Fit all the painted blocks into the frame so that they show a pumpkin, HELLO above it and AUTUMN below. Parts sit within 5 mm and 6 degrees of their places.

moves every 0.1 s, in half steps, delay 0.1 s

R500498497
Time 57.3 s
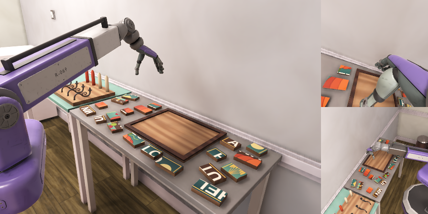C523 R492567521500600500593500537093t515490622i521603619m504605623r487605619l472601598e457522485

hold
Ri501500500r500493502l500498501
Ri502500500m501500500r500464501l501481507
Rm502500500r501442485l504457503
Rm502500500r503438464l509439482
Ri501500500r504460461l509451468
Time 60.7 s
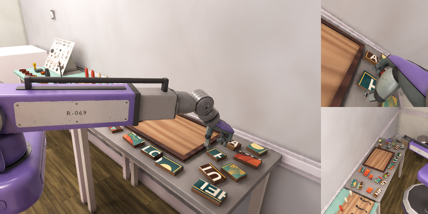C523 R559614436500600500588500547058t515511622i524584623m506584623r491532578l482532570e513561411

hold
hold
R499496499
hold
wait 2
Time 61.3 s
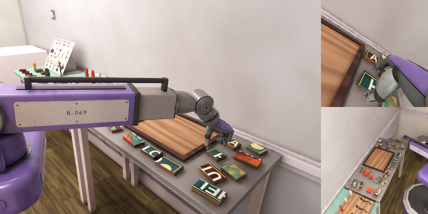C523 R559614437500600500588500547058t515511622i524584623m506584623r491532578l482532570e513561411

R501512499500496500500
R504524499500490500500
R504530499
R501526499501494499500
R499516499
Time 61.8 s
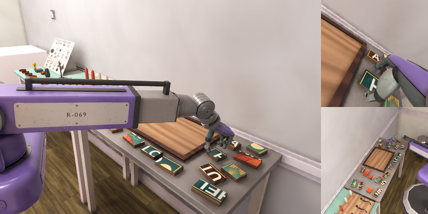C523 R560618436500600500586500551058t515511622i524584623m506584623r491532578l482532570e514565410

hold
hold
hold
R500500497
R501504499
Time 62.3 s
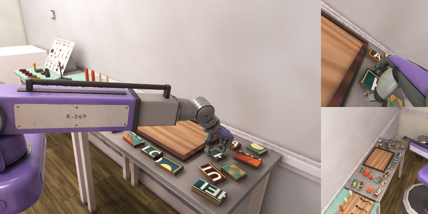C523 R560620436500600500585500552058t515511622i524584623m506584623r491532578l482532570e514566410

R501508499
R500508500
R499508499
R499508499
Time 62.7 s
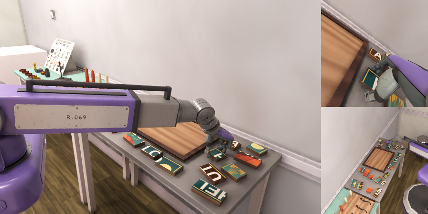C523 R560622436500600500585500552058t515511622i524584623m506584623r491532578l482532570e514568410

R499508499
R499508499
R499508499
R499510499
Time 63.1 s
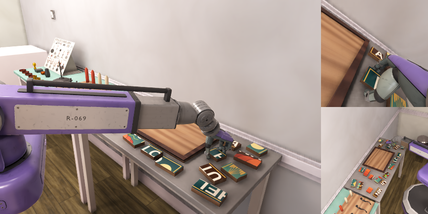C523 R560624436500600500585500552058t515511622i524584623m506584623r491532578l482532570e514569410

R499498499
hold
hold
hold
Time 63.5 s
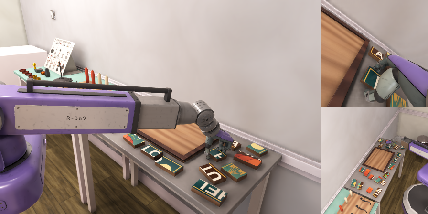C523 R560623436500600500585500552058t515511622i524584623m506584623r491532578l482532570e514569410

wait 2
R500496500t500503500i500499500m500498500
R500494500t500506500i500496500m500495500
Rm500495500
Ri500496500m500495500
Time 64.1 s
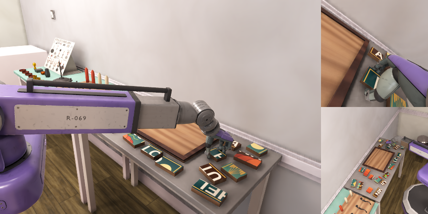C523 R560623437500600500585500552050t515515622i524581623m506580623r491532578l482532570e514569410

Ri500496500m500495500
Rt500496500m500499500
Ri500496500
Rt500503499i500500499m500498499
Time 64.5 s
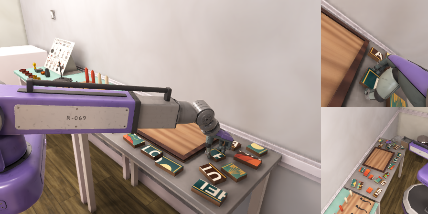C523 R560623437500600500585500552050t515513622i524577623m506578623r491532578l482532570e514569410

Rt500510499i500497500m500494499r500499497l501500498
Rt501515498i499495500m500492499r500499496l502499496
Rt501512498i499493500r500499496
Rt500512498i499493499m500492498r500499496l502499496
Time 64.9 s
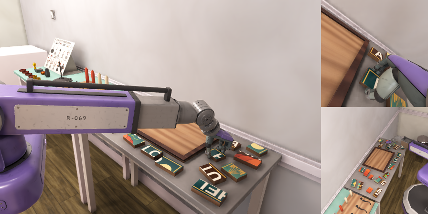C523 R560623437500600500585500552046t515515622i523577623m506577623r491531575l483531567e514569410

Rt500512498r500499496l501499496
Rr500499496l501499496
Rt501513498r500499496l501500496
Rr500499496l501500497
R500494497r500499496l501500497
